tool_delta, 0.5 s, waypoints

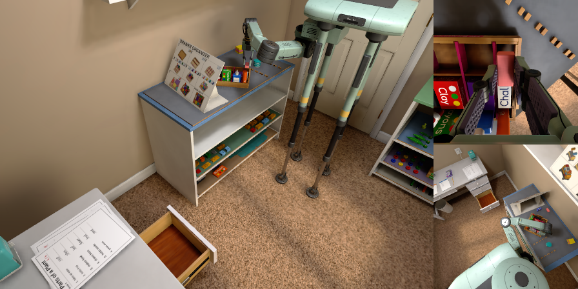R 208 841 1676, 0 100 -1, 99 0 -15, 24. Base. Camera 1695, 0 69 72, 100 -1 0

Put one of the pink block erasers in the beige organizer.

R501501506500500499491 B500500500
